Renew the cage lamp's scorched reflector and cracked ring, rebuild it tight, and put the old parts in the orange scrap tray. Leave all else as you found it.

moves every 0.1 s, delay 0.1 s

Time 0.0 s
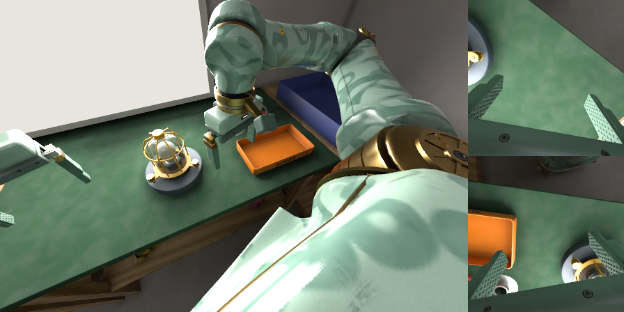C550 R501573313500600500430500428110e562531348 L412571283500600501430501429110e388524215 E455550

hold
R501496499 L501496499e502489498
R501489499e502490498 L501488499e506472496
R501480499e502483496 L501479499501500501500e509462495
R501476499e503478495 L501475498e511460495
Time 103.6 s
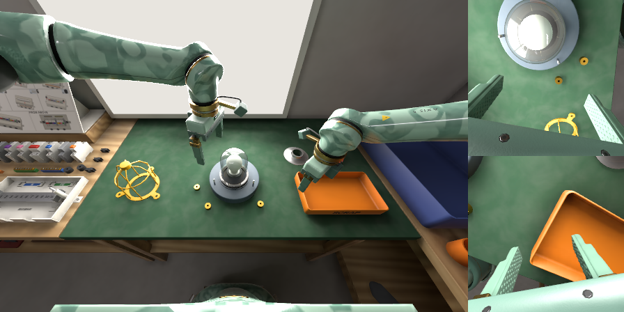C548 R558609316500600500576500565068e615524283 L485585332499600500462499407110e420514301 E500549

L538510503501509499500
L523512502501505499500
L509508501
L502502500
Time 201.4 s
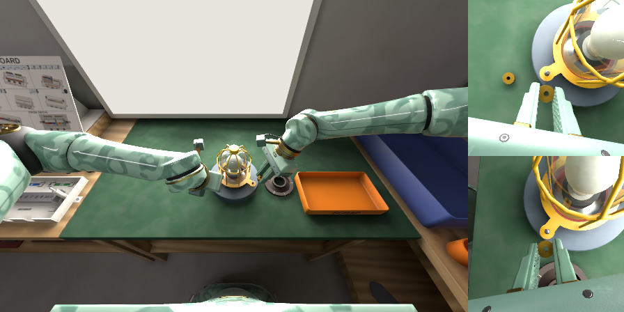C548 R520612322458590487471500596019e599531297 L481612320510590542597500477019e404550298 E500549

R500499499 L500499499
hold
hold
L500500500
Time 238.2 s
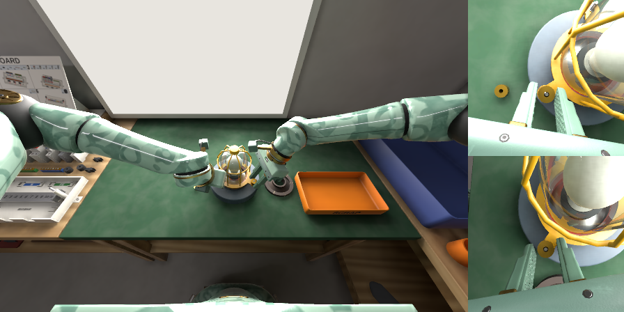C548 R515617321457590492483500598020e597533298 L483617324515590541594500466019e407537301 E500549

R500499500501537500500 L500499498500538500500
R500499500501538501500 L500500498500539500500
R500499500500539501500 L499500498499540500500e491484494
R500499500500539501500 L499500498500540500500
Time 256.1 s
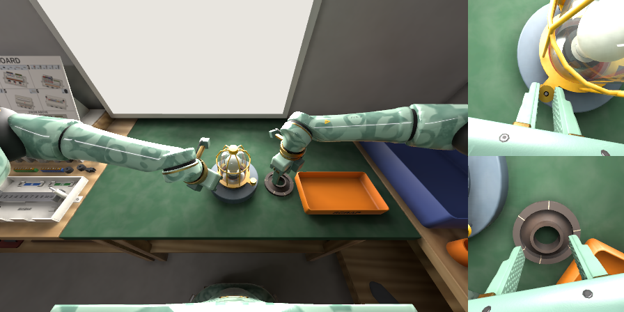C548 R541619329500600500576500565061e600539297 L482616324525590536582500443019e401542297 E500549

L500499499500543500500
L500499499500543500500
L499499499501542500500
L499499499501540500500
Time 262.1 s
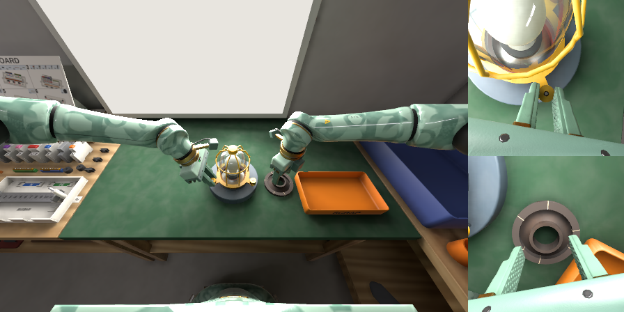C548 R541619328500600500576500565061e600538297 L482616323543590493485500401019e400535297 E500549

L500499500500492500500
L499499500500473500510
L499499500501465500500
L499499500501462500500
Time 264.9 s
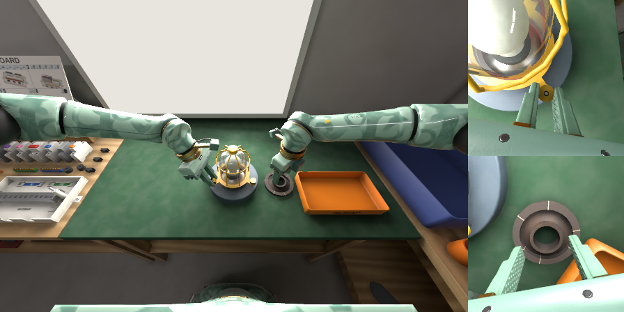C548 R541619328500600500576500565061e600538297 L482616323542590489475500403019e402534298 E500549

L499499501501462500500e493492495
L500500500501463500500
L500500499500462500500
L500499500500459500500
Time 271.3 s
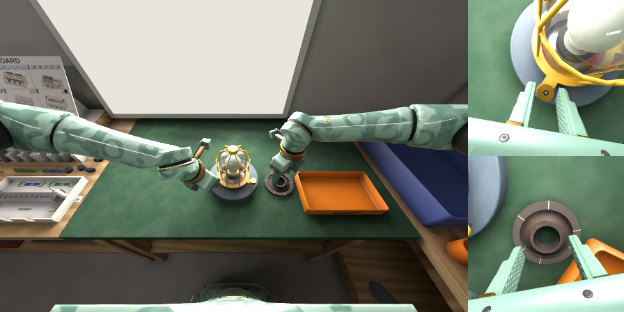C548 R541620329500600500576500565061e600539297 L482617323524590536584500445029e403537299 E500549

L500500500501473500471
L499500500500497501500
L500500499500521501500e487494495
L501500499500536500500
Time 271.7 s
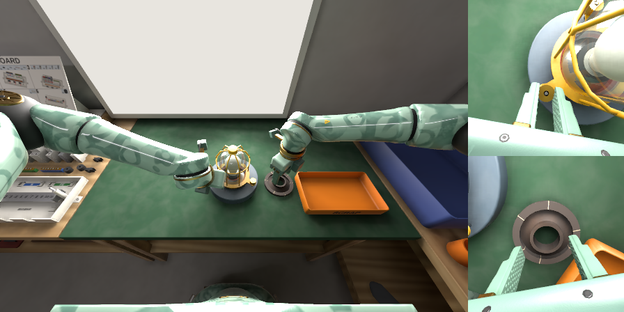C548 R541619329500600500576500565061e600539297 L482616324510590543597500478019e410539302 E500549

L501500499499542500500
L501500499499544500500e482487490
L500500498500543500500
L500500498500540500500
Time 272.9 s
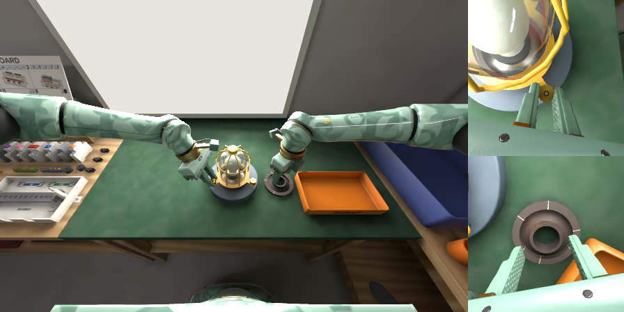C548 R541619329500600500576500565061e600538297 L482616323541590486469499405019e403534299 E500549

L500499501501467500500
L500499500500464500500
L500500499500463500500e498492498
L499500499500464500500
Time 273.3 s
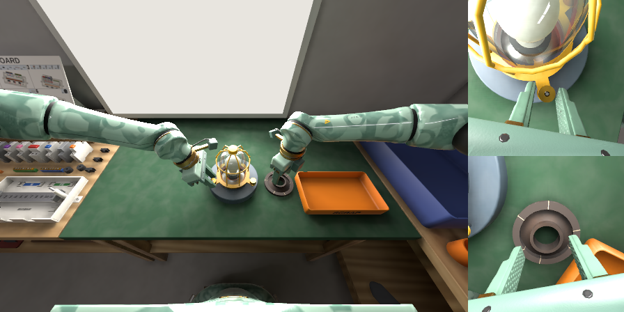C548 R541619329500600500576500565061e600539297 L482616323543590506513500401029e401530297 E500549

L499500500500462500500
L500500501500458500500
L500499501501456500500
L500499501501455500500e521510511
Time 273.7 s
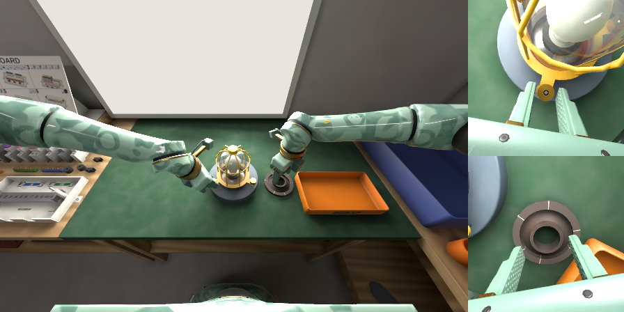C548 R541619329500600500576500565061e600539297 L482617323530590531572500431029e402535298 E500549

L500499501501459500500
L500499500500464501500
L499499500500482501471
L500500500500508500500
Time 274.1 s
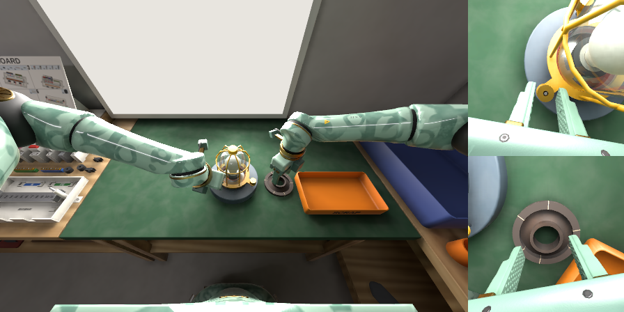C548 R541620329500600500576500565061e600539297 L482617323509590543598500480026e411537302 E500549

L501500499500529500500
L500500499500539500500e476491489
L500500499500543500500
L500500499499544500500
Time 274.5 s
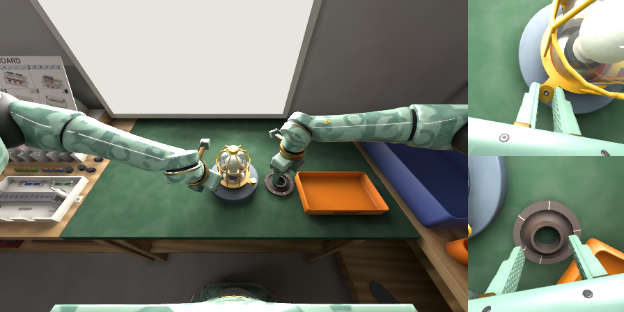C548 R541620329500600500576500565061e600539297 L482617324526590535580500440019e403534298 E500549

L500500498499543500500e493482495
L500500499500539500500
L500500499501537500500
L500500500501536500500
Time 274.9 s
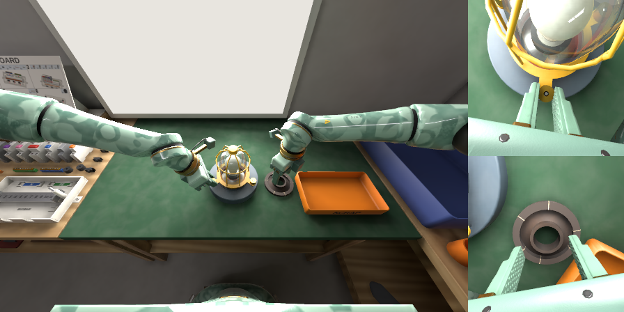C548 R541619328500600500576500565061e600538297 L482616323540590515536499407019e401528297 E500549

L500500500501535500500e500516502
L500500500500534500500
L500500500500532499500
L500500500500515499500
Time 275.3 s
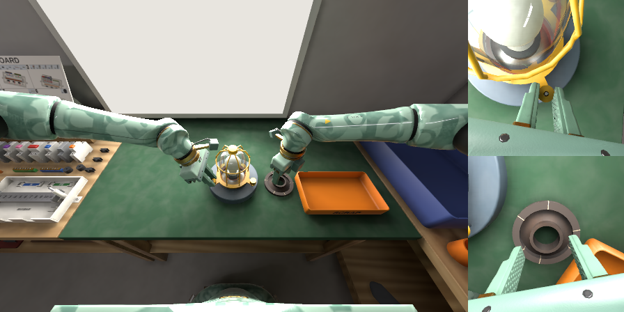C548 R541619328500600500576500565061e600538297 L482616323543590492483499401019e402533298 E500549

L500500501501489500510
L500500501501471500500
L500500500500464500500e490493494
L500499500500462500500
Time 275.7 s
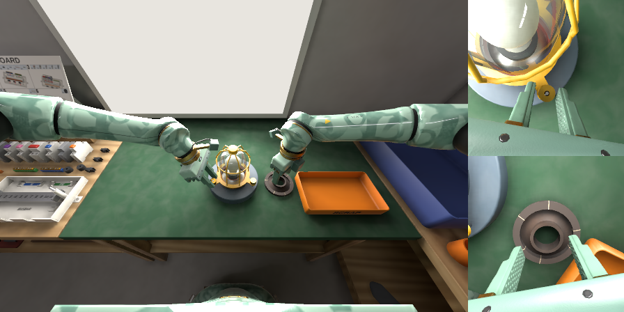C548 R541619329500600500576500565061e600538297 L482616323543590495490500401029e401532298 E500549

L500499500500462500500
L500499499500463500500
L500500500500460500500
L500500501501457500500
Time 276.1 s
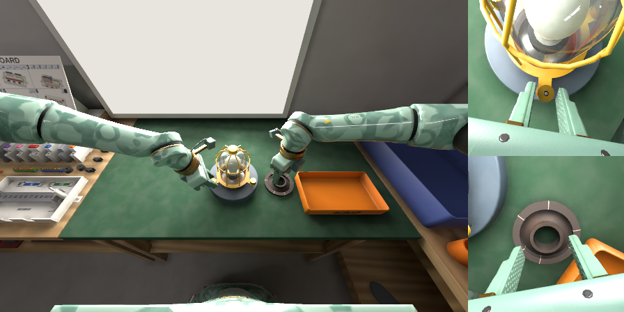C548 R541619328500600500576500565061e600538297 L482616323539590519545500411029e400531297 E500549

L499499501501456500500
L499499501501457500500
L500499501501461500500
L500499500501467501500e526503511
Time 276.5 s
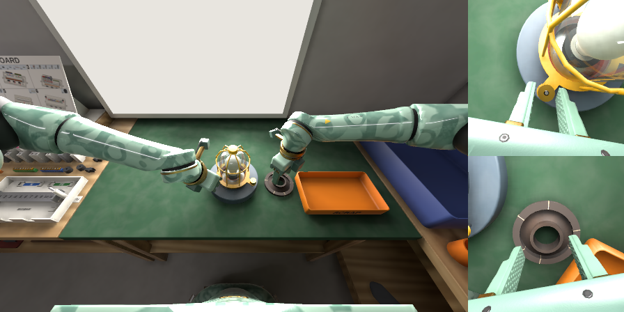C548 R541619328500600500576500565061e600538297 L482616323519590539590500456029e405537300 E500549

L500500499500480501500
L500500500500493500500
L499500500
hold
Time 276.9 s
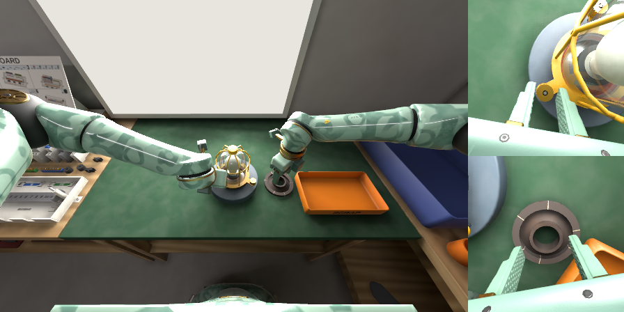C548 R541619329500600500576500565061e600539297 L482616323506590543599500487029e412539303 E500549

L500499499500502500471
L500499500500512500500
L500500500500525500500
L500500499500535500500e478492490
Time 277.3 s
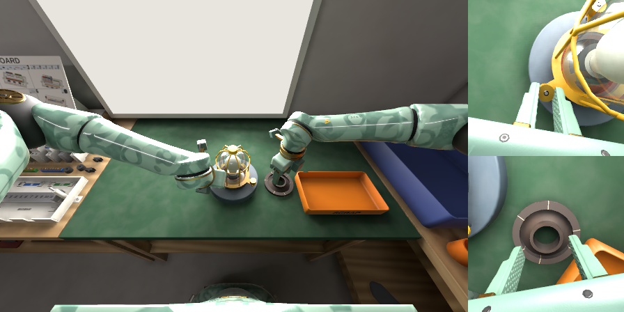C548 R541619329500600500576500565061e600539297 L482616324511590542597500474019e408538301 E500549

L500500499500541500500
L500500499499543500500
L500500499500544500500
L500500499500541500500
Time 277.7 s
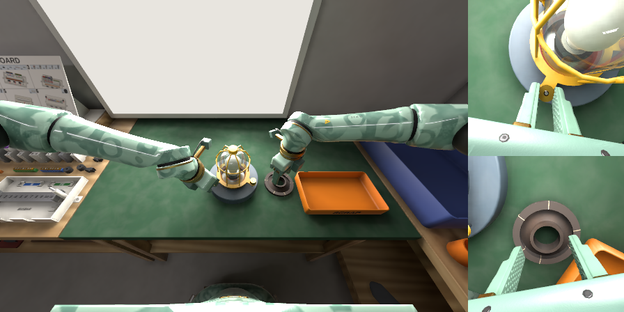C548 R541619329500600500576500565061e600539297 L482616323531590530570500429019e401535297 E500549

L500500499500538500500
L500500499501536500500
L500500500501536500500
L500500500500536500500e503515503
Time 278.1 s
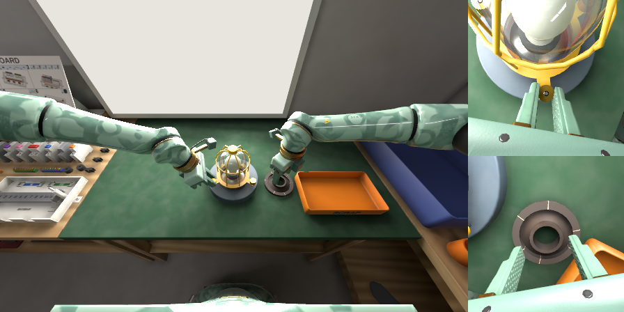C548 R541619328500600500576500565061e600538297 L482616323543590504510500401019e401531297 E500549

L500500500500534500500
L500499500500526499500
L500499500501502499500
L500499500501479500510
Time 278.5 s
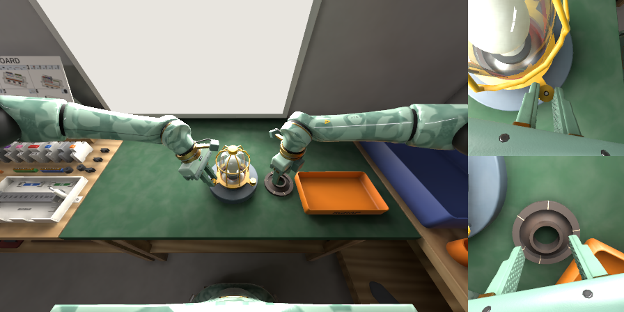C548 R541619329500600500576500565061e600539297 L482617323541590486469499405019e403535298 E500549

L500500500500467500500
L500499500500462500500e490495494
L500499500501461500500
L499500500500462500500
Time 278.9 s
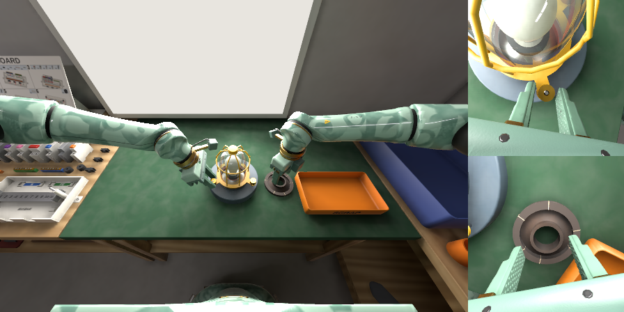C548 R541619329500600500576500565061e600539297 L482617323543590505511500401029e399533296 E500549

L500500500500461500500
L500500500500457500500
L500499501501456500500
L500499501501456500500e522508512
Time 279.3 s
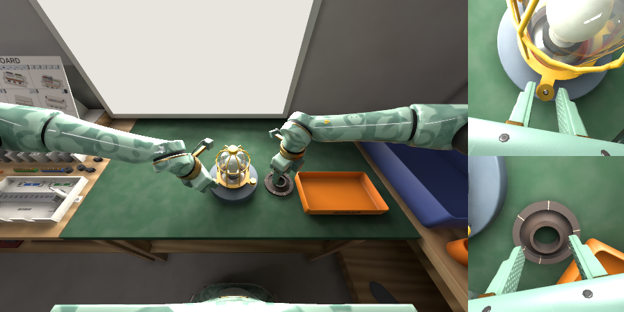C548 R541619329500600500576500565061e600539297 L482617323532590528566500425029e400536297 E500549

L500499501501459500500
L500499501501464501500
L499500500500482501471
L500500499500509500500
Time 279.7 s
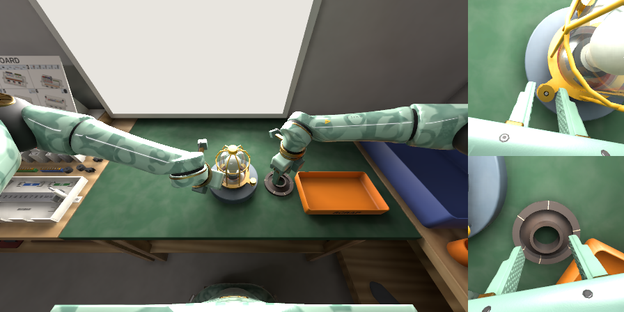C548 R541619328500600500576500565061e600538297 L482616323510590543597500477029e409539302 E500549

L500500499500529500500
L500500499499539500500
L500500499499543500500e477489488
L500500498500544500500
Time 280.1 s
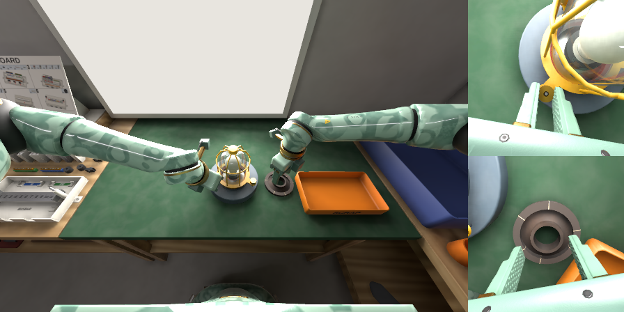C548 R541619329500600500576500565061e600539297 L482616324523590537585500447019e403538299 E500549

L499501498500543500500
L499500499500541500500
L499500499500539500500
L500500499500538500500
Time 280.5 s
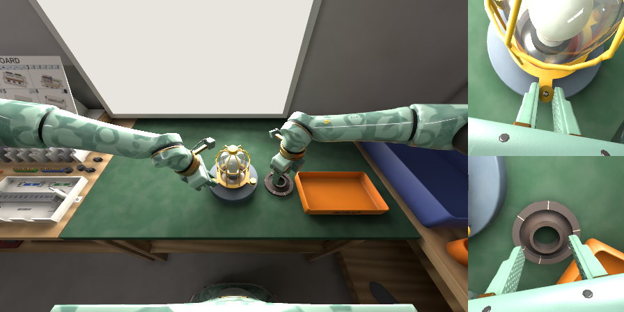C548 R541619329500600500576500565061e600539297 L482616323541590515535500406019e399533296 E500549

L499500500500537500500
L500500500500535499500
L500500500500530499500
L500500500501508499500
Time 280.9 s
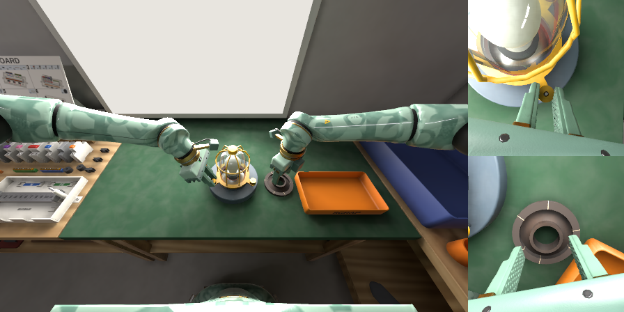C548 R541619329500600500576500565061e600539297 L482616323542590491480499402019e401534298 E500549

L499500501501483500510
L499500501501469500500
L500499500500464500500
L500499500500462500500
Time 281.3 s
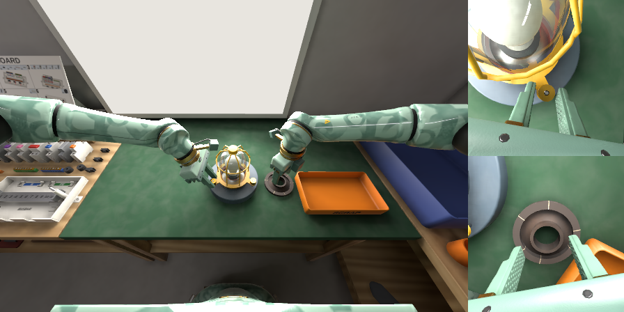C548 R541619329500600500576500565061e600539297 L482617323543590498494500400029e401533297 E500549

L500499500500461500500e499499499
L500499500500460500500
L500500501501458500500
L500500501501457500500
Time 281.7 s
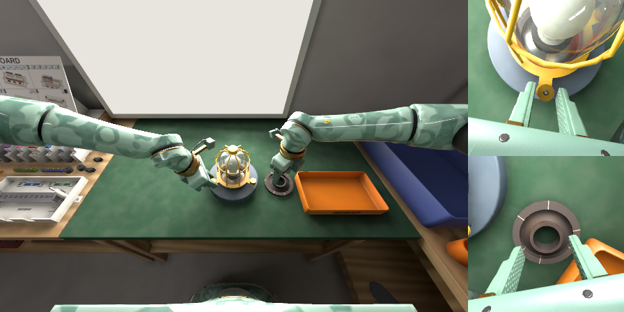C548 R541619329500600500576500565061e600539297 L482617323537590521550500414029e400532297 E500549

L500499501501456500500
L499499501501457500500e524508512
L500499500501463500500
L500500500501478500471
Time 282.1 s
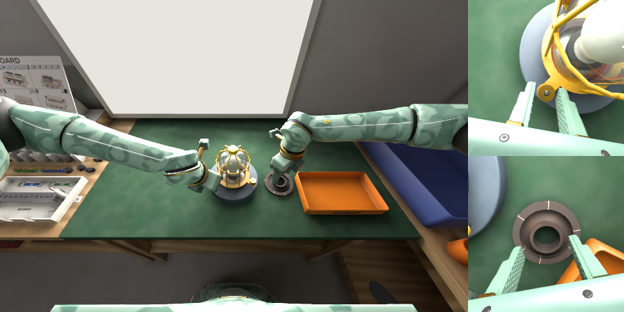C548 R541619329500600500576500565061e600539297 L482616323514590542595500469029e409538302 E500549

L500500500500503500500
L499500499499525500500
L500500499500538500500e477491489
L500500499500543500500
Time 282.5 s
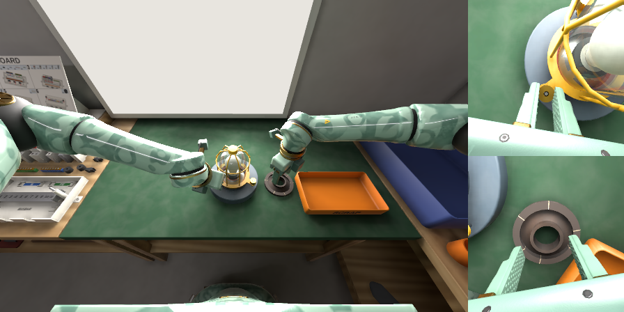C548 R541619329500600500576500565061e600539297 L482617324516590541593500464019e407538301 E500549

L500500499500544500500
L500500498500543500500
L500500499500540500500
L500499499500538500500
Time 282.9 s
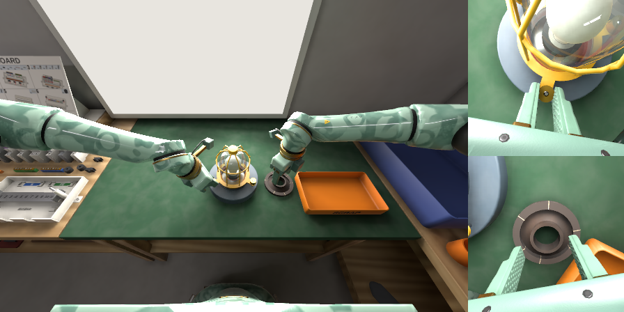C548 R541620329500600500576500565061e600539297 L482617323537590522552500415019e400533297 E500549

L500499499500537500500
L500499500501537500500
L500499500501536499500
L500499500500533499500
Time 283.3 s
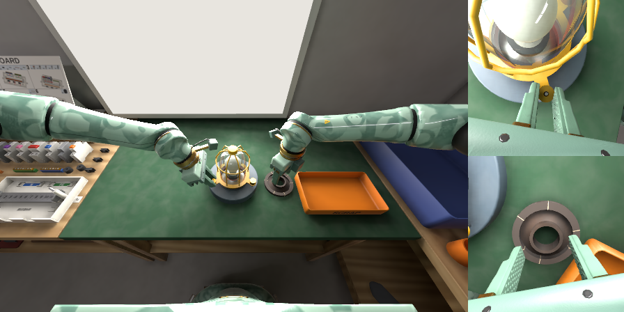C548 R541619329500600500576500565061e600539297 L482617323543590495491499400019e402533298 E500549

hold
L500499501501492500500
L500499501501474500510
L499499501501465500500
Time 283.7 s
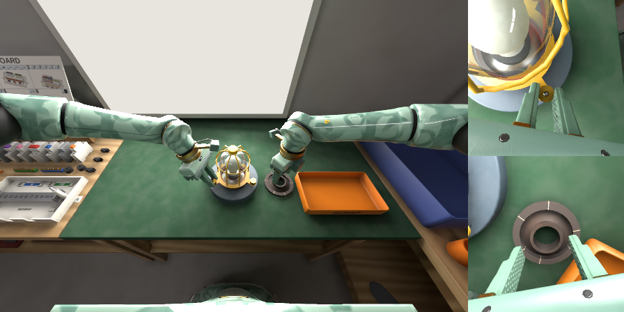C548 R541619329500600500576500565061e600539297 L482617323542590489476499403019e403534298 E500549

L499499500500463500500
L500500500500463500500e500493499
L500500499500463500500
L500500500500461500500
